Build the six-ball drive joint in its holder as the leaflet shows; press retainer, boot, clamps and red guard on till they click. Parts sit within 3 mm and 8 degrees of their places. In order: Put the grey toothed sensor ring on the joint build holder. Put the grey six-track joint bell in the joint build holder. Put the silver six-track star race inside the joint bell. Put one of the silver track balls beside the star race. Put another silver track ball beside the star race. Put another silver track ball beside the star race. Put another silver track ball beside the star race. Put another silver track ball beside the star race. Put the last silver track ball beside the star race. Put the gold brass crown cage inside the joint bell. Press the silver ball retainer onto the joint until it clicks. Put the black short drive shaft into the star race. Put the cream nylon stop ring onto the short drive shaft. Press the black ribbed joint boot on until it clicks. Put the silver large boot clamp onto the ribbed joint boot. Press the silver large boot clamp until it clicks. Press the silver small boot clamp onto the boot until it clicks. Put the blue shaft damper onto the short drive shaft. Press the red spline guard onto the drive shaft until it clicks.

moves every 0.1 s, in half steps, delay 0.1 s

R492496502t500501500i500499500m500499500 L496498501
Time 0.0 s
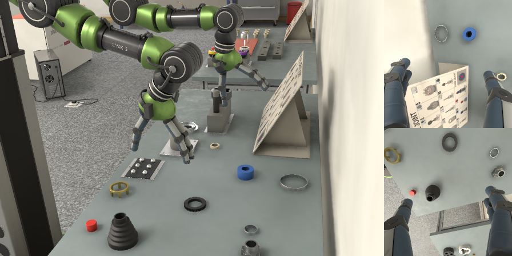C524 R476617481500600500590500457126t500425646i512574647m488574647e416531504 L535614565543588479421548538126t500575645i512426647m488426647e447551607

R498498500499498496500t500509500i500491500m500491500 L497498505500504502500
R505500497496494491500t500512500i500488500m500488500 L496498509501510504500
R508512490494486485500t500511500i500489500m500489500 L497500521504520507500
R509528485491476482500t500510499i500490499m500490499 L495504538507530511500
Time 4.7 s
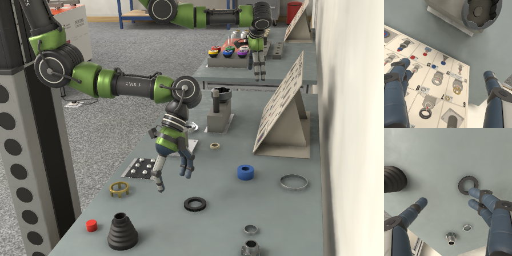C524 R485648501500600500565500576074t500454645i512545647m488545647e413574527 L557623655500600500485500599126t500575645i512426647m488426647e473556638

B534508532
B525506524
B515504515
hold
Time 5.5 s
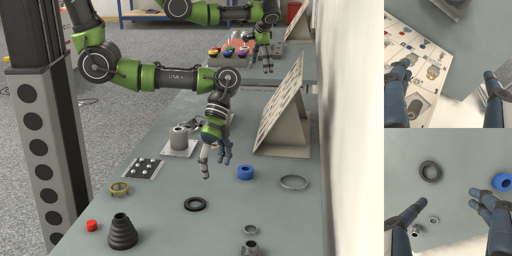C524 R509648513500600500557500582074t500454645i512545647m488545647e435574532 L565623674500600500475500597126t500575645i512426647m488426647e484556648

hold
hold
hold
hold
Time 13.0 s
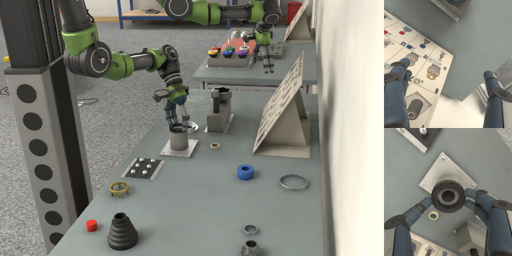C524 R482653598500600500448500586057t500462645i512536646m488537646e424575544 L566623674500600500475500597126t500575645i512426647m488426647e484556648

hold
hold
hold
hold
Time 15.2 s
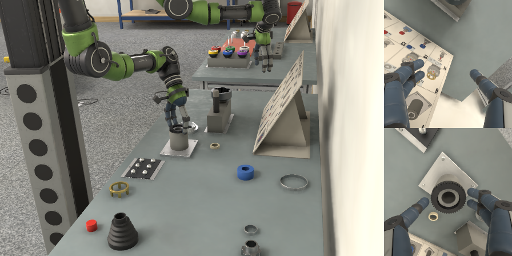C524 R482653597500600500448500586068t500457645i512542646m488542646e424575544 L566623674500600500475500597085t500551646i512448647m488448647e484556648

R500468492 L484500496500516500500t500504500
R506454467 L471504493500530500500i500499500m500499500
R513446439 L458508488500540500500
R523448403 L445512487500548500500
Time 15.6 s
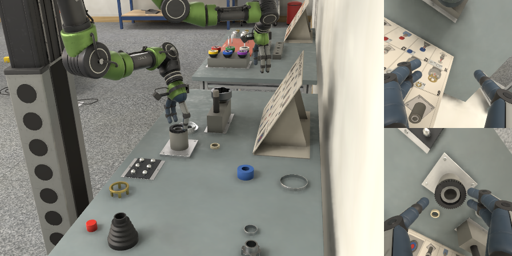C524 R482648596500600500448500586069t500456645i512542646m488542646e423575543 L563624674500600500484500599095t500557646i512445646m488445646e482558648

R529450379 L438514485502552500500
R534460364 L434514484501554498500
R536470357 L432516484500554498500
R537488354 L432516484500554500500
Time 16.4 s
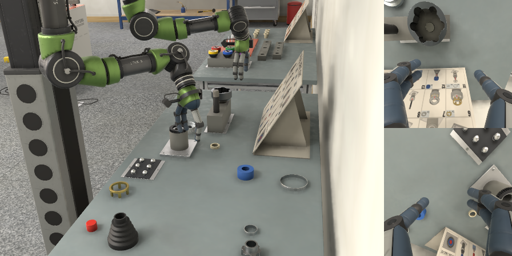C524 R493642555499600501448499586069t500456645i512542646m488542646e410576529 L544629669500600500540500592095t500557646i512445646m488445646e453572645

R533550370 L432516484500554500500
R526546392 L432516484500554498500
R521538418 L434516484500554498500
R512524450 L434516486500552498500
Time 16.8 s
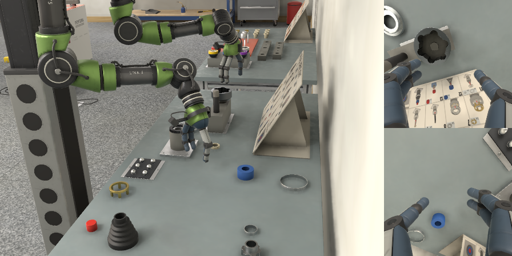C524 R498649536499600501448499586069t500456645i512542646m488542646e407575530 L534632667500600500565500576095t500557646i512445646m488445646e439575644

L439514489500550498500
L450512490500542500500
L463508493500532500500
L478506495500520500500
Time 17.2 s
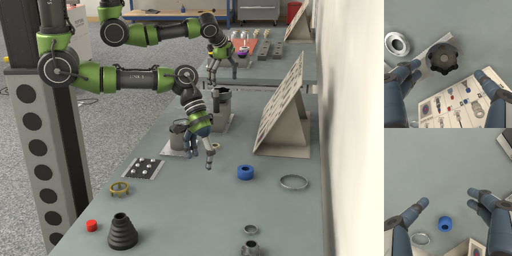C524 R500651531500600501448499586069t500456645i512542646m488542646e408575531 L525634665500600500583500556095t500557646i512445646m488445646e425576642

L489502499
hold
hold
hold
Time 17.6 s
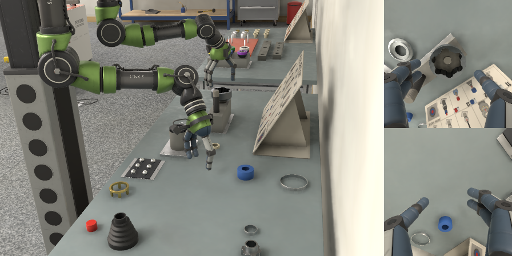C524 R500651531500600500448500586069t500456645i512542646m488542646e408575531 L524635665500600500586500552095t500557646i512445646m488445646e423576642

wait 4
R498498500
hold
hold
L498512499
L498526499
L498546499
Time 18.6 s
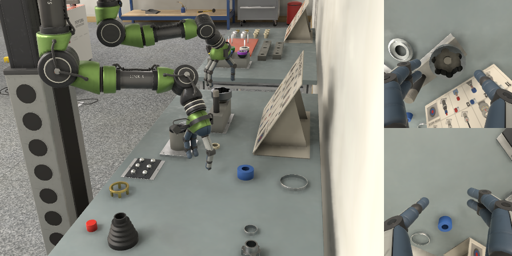C524 R500651532500600500448500586069t500456645i512542646m488542646e408575531 L524635664500600500585500552095t500557646i512445646m488445646e423576642

L498556499
L498554499
L498544499
L498526499
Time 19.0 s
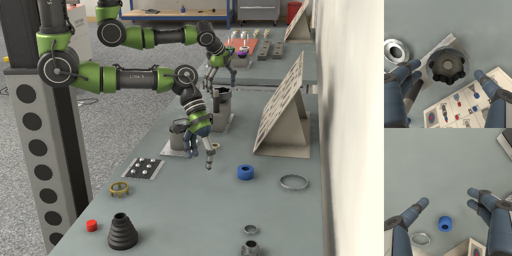C524 R500651532500600500448500586069t500456645i512542646m488542646e408575531 L524642664500600500586500552095t500557646i512445646m488445646e424576642

hold
hold
hold
hold
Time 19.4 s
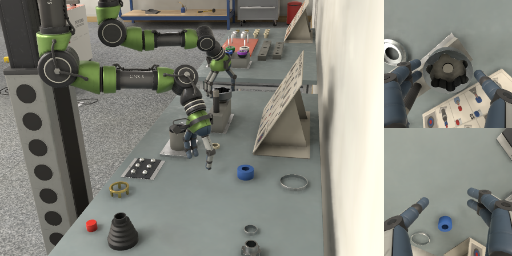C524 R500651532500600500448500586069t500456645i512542646m488542646e408575531 L524646664500600500585500552095t500557646i512445646m488445646e424576642

Lt500496500i500506500m500506500
hold
Lt500496500
Lt500496500i500506500m500506500
Lt500496500i500506500m500506500
Lt500496500i500506500m500506500
Lt500496500i500501500m500501500
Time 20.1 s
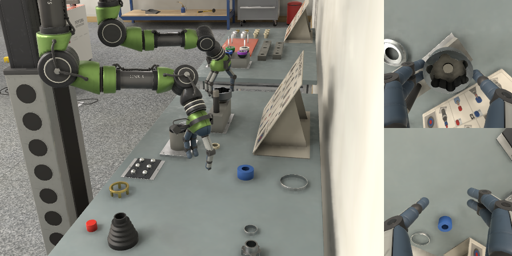C524 R500651532500600500448500586069t500456645i512542646m488542646e408575531 L524646664500600500585500552081t500551646i512453646m488453646e424576642

Lt500493500i500506500m500506500
Lt500478498i500517499m500517499
Lt500464493i500528496m500529496
L500488500t500462491i500531495m500531495
L498470500t500460491i500533494m500533494
L498444499t500461491m500534494
L500416498
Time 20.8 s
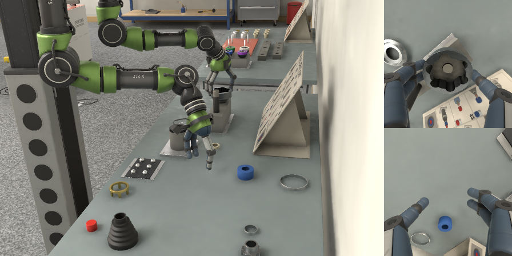C524 R500651532500600500448500586069t500456645i512542646m488542646e408576531 L524644664500600500585500552076t500547645i512454646m488454646e424576642

L500400498
L498388499
R498500499 L489396488
L474410470
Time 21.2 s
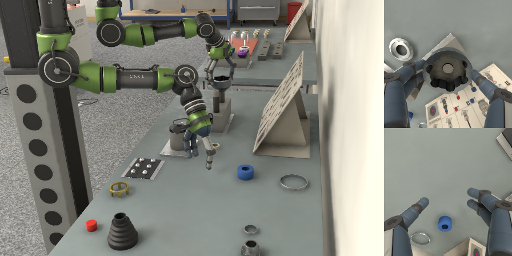C524 R500651532500600500448500586069t500456645i512542646m488542646e408575531 L524631664500600500585500552076t500547645i512454646m488454646e423576642

L450430442
L428446419
L413456400
L404460390
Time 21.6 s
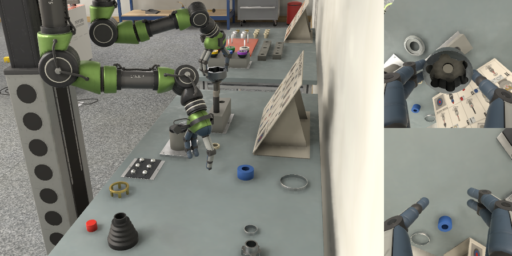C524 R500651532500600500448500586069t500456645i512542646m488542646e408575531 L517621656500600500585500552075t500547645i512455646m488454646e417575642

L405464384
L406466381
L411472378
L417482375
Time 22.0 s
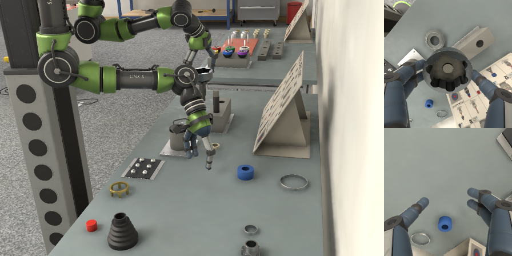C524 R500651532500600500448500586069t500456645i512542646m488542646e408575531 L502617638501600501586499552075t500547645i512455646m488454646e404573646

L422492371
L427504368
L431512367
L436520368
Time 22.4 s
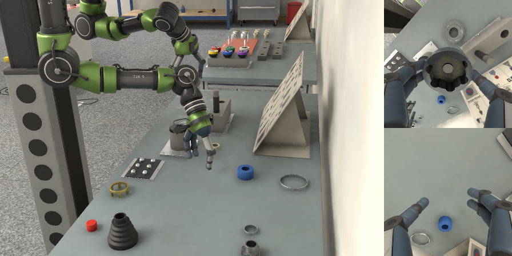C524 R500651532500600500448500586069t500456645i512542646m488542646e408575531 L490617616501600501585499552075t500547645i512454646m488454646e406572658

L443522382
L455518404
L469512434
L480504462
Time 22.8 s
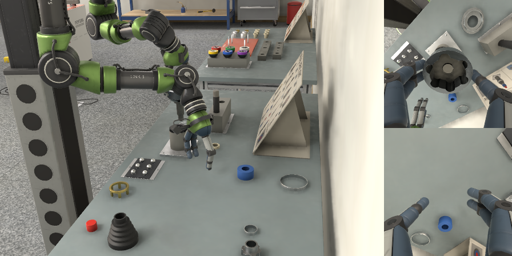C524 R500651531500600500448500586069t500456645i512542646m488542646e408575531 L483621601501600500586499552075t500547645i512454646m488454646e413573659

hold
hold
hold
hold
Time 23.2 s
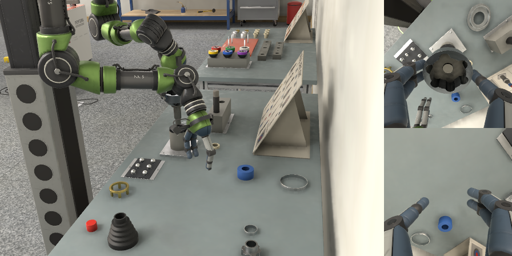C524 R500651532500600500448500586069t500456645i512542646m488542646e408575531 L481622598500600500585500552075t500547645i512455646m488454646e415574658

hold
L498492500500502500500
L498498500
L498508500500500500500
L498518500
L498522499
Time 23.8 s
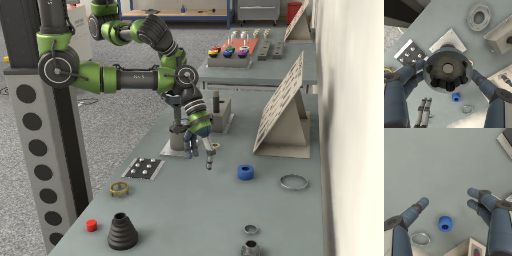C524 R500651532500600500448500586069t500456645i512542646m488542646e408575531 L481623598500600500586500551075t500547645i512455646m488454646e415574658

L498522499
L498518499
L498514500
L496506501
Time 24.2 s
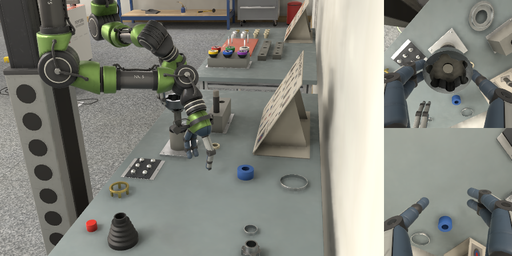C524 R500651532500600500448500586069t500456645i512542646m488542646e408575531 L481627598500600500586500552075t500547645i512455646m488454646e415574658

hold
hold
hold
L498508500
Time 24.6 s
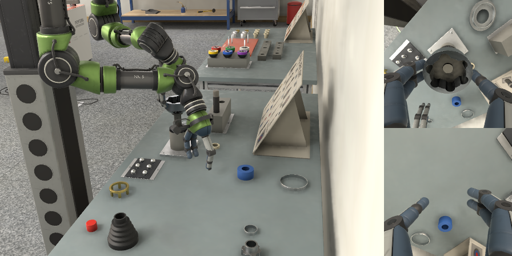C524 R500651532500600500448500586069t500456645i512542646m488542646e408575531 L481629598500600500586500552075t500547645i512455646m488454646e415574658

L498528500
L498554500
L498570499
L498566499
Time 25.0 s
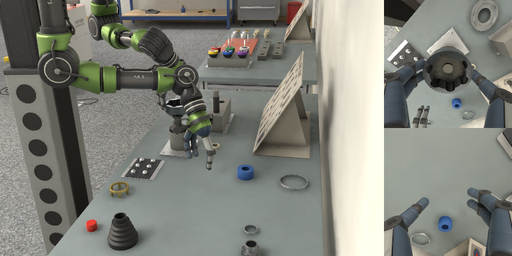C524 R500651532500600500448500586069t500456645i512542646m488542646e408575531 L481633598500600500586500552075t500547645i512455646m488454646e415574658

L498550499500500498500
L498526500
hold
L498498500
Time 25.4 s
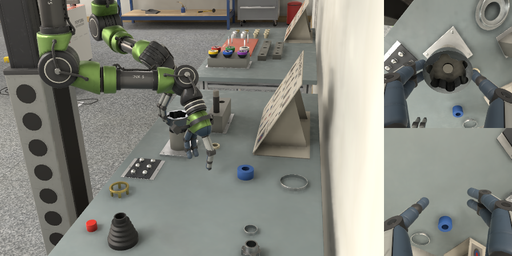C524 R500651532500600500448500586069t500456645i512542646m488542646e408575531 L481644598500600500586500552075t500547645i512455646m488454646e416574657

hold
hold
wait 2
Rt500509500i500491500m500491500 L498500500t500480498i500517499m500517499
Rt500512500i500488500m500488500 Lt500501500i500500501m500500501
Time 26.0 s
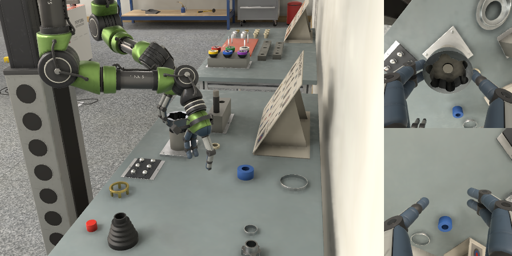C524 R500651532500600500448500586068t500457645i512542646m488542646e408575531 L481644598500600500586500552076t500547645i512454646m488454646e416574657

Rt500512500i500488500m500488500 Lt500501500i500499500m500499500
Rt500504500i500497500m500497500 Lt500502500i500498500m500498500
Rt500515496i500488498m500488498 Lt500503500i500497500m500497500
Rt500504499i500497500m500497500 Lt500503500i500496500m500496500
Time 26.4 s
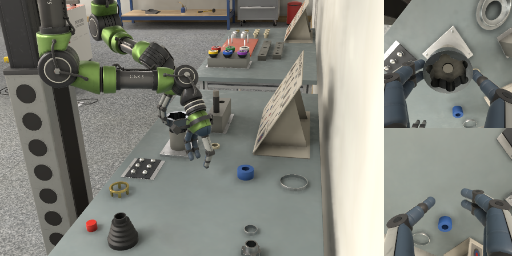C524 R500651532500600500448500586042t500471645i512530646m488530646e408575531 L481644598501600500586500552082t500551645i512452647m488451647e416574657

Rt500516495i500487497m500487497 Lt500503500m500497500
Rt500495502i500502501m500502501 Lt500501500
R500498492500498500500 L496490501
R506500476500496500500 L498474500
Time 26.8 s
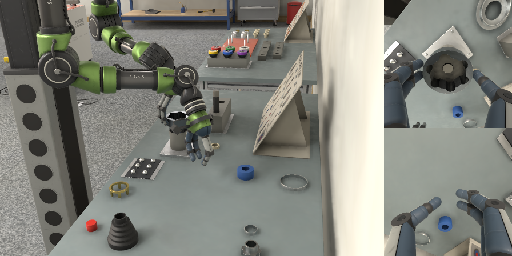C524 R500651531500600500448500586030t500477644i512524645m488524645e408575531 L481644598501600500586500552087t500553645i512449647m488449647e416574657

R516502450500494498500 L492462508500498500500
R529506420500492498500 L481462523500496500500
R538508398498490499500m500501500 L461474551500492500500
R544508382498488500500 L442492579500490500500
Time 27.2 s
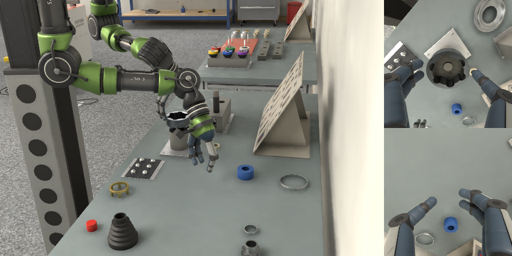C524 R503652524500600501445500584039t500471645i512527646m488527646e409576532 L480639599501600500585500553087t500553645i512449647m488449647e415574659

R547508375498488500500 L425510602500488500500
R548508370498488500500 L415522614500486500500
R547508368498488499500 L410530618500486500500
R549508366498488499500 L408532618500486500500
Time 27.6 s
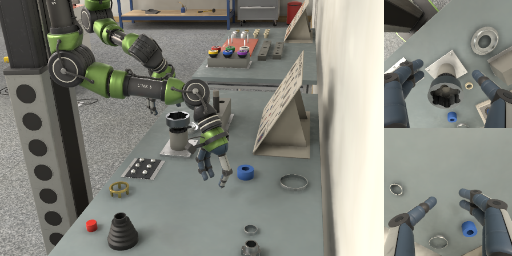C524 R511654502499600501440499580040t500471645i512527646m488528647e419576532 L467641617501600500581500559087t500553645i512449647m488449647e403567675

R549508366500488498500 L408534618500486502500
R549508366500488498500 L408534618500486502500
R549508366498488499500 L410534616500486502500
R549508366498488499500 L409532614500486500500
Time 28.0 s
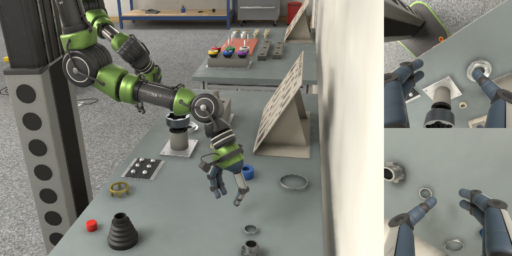C524 R519655482500600501434499576040t500471645i512527646m488528647e431574526 L453647635500600500576500565087t500553645i512449647m488449647e394557688

R548508370498488499500 L419528603500488500500
R546506373498488499500 L434522583500490500500
R540506389500490498500 L455514557
R531504410500492498500 L475508531
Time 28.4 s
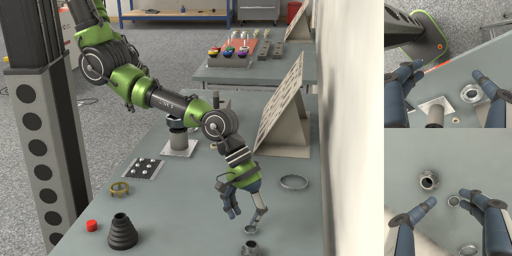C524 R525657464500600500430500572040t500471645i512527646m488528647e442571518 L443650648500600500572500569087t500553645i512449647m488449647e394550698

R520502439 L487502516
R510500466
R502498485498498500500
hold
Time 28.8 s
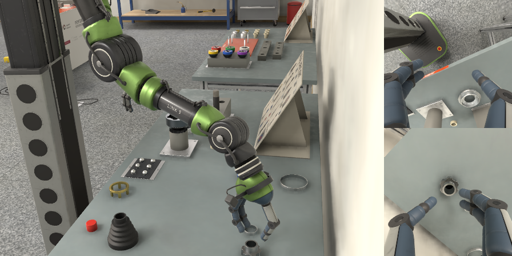C524 R529657454500600500428500570040t500471645i512527646m488528647e450566510 L441651651500600500572500570087t500553645i512449647m488449647e399547704

hold
hold
hold
hold
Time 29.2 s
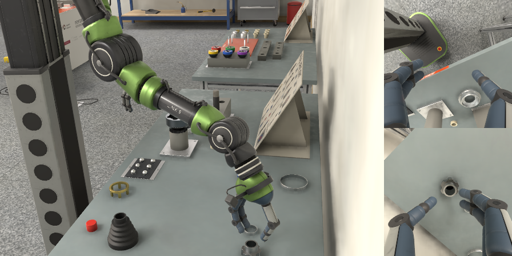C524 R529657454500600500428500569040t500471645i512527646m488528647e450566510 L441651651500600500572500569087t500553645i512449647m488449647e399547704

hold
L500500500
hold
hold
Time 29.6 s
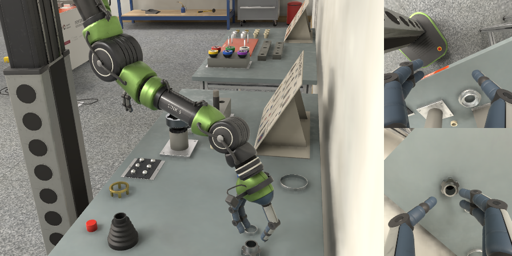C524 R529657454500600500428500569040t500471645i512527646m488528647e450566510 L441651651500600500572500570087t500553645i512449647m488449647e397547703

L498500500
hold
hold
R496508501
R494520501
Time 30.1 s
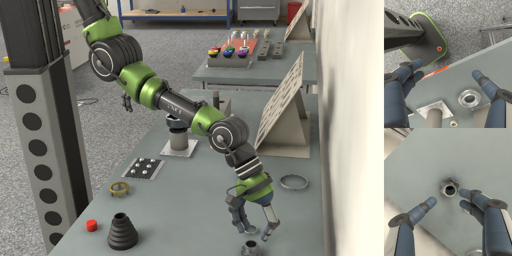C524 R529657454500600500428500569040t500471645i512527646m488528647e450566510 L441651651500600500572500569087t500553645i512449647m488449647e396548702

R492536500
R492548500
R494546500
R494536501
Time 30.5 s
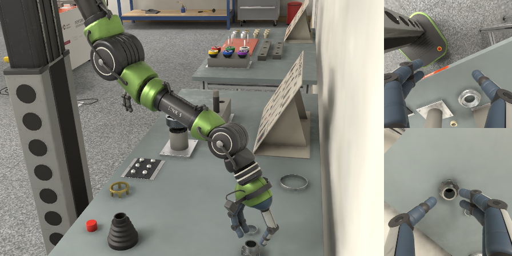C524 R528663454500600500428500569040t500471645i512527646m488528647e453564508 L441651651500600500572500569087t500553645i512449647m488449647e396548702

R498520500
hold
R498502500
hold
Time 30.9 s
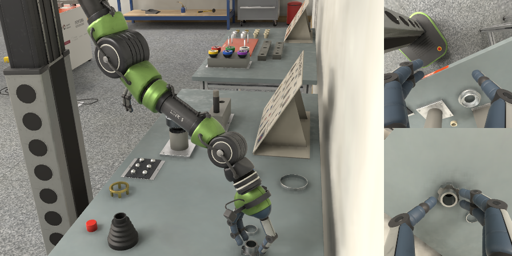C524 R528667454500600500428500569040t500471645i512527646m488528647e455563506 L441651651500600500572500569087t500553645i512449647m488449647e396548702

hold
Rt500504500i500496500m500496500
Rt500505500i500495500m500495500
Rt500505500
Rt500505500i500495500m500495500
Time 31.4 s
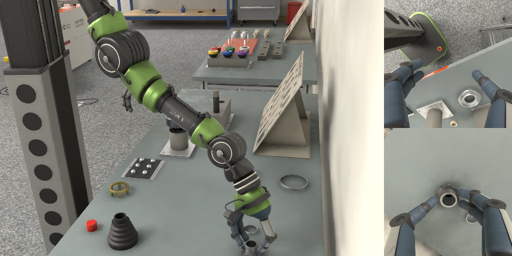C524 R528667454500600500428500569034t500474645i512525646m488525646e455563506 L441651651500600500572500569087t500553645i512449647m488449647e396548702

Rt500505500i500495500m500495500
Rt500505500m500495500
Rt500501500i500501500m500495500
Rt500502499i500498499m500499499
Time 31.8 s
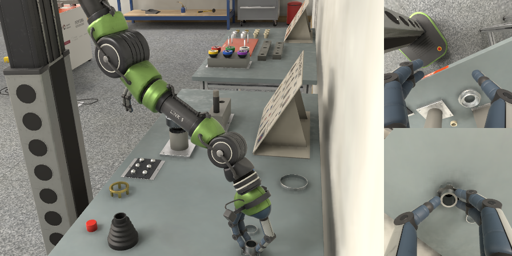C524 R528667454500600500428500569025t500478646i512521647m488520647e455563506 L441651651500600500572500569087t500553645i512449647m488449647e396548702

Rt500506498i500495499m500497499
Rt500508497i500494498m500496498
R498496500t500507498
R497486505m500495498
R493472514i500494499m500495499
R484460543501498498500
R472454575
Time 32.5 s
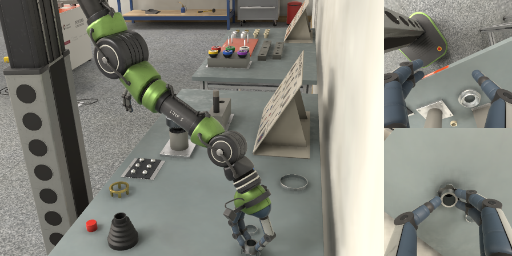C524 R528665455500600500428500569023t500480645i512520647m488520646e451566509 L442651651500600500572500569087t500553645i512449647m488449647e396548702

R461452607500496500500t500507498i500493498
R456452627500496500500m500494498
R454454635500494500500t500509497i500492497
R453456640m500493498
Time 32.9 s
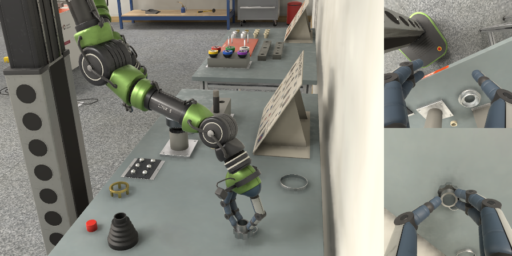C524 R523659468500600500427501568023t500480645i512520647m488519646e440572519 L441651651500600500572500569087t500553645i512449647m488449647e396548702

R453460640502494500500
R453460640
R452462638502496501500
R452462638500496502500
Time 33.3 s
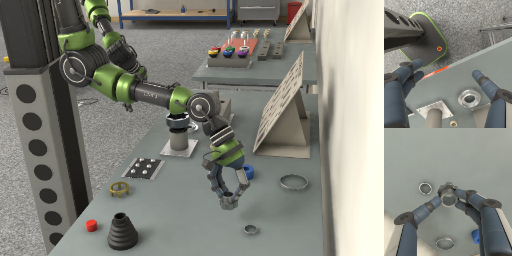C524 R516652493501600500425501566023t500480645i512520646m488519646e420576531 L441651651500600500572500569087t500553645i512449647m488449647e396548702

R450462638500496502500
R453460640500494500500
R453460640
R453460640502496500500
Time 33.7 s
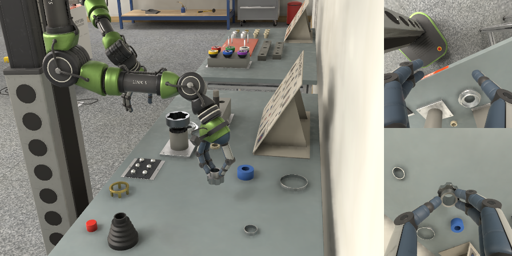C524 R509647512500600499423501564023t500480645i512520646m488519646e411576533 L441651651500600500572500569087t500553645i512449647m488449647e396548702

R453460640502496500500
R453462640502494501500
R455462639
R455462639502494501500
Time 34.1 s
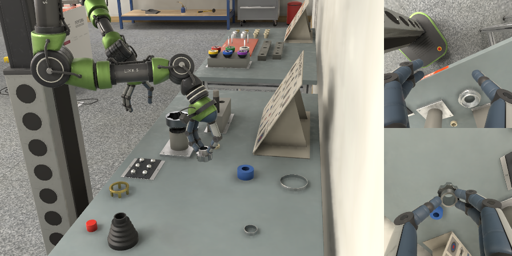C524 R502640533501600499422501562023t500480645i512520646m488519646e403575530 L441651651500600500572500569087t500553645i512449647m488449647e396548702

R455462639
R453462640502496501500
R453462642502496501500
R453464642502496501500
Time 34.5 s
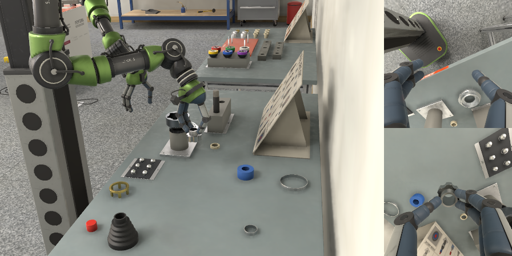C524 R494634557501600499420501560023t500480645i512520646m488519646e405575526 L441651651500600500572500569087t500553645i512449647m488449647e396548702

R454466644502494501500
R454470644
R455476641500494502500
R458486634
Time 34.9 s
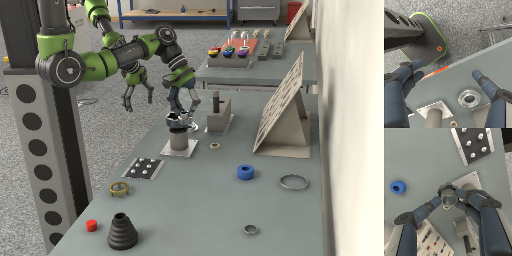C524 R488629577501600500419501558023t500480645i512520646m488519646e411576527 L441651651500600500572500569087t500553645i512449647m488449647e396548702

R465502608500496502500
R475514579
R485516545
hold
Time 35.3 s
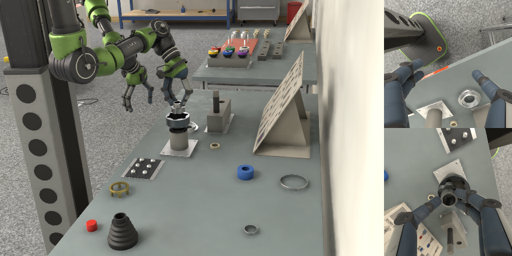C524 R482629595501600499418501557023t500480645i512520646m488519646e417576535 L441651651500600500572500569087t500553645i512449647m488449647e396548702

hold
hold
hold
hold
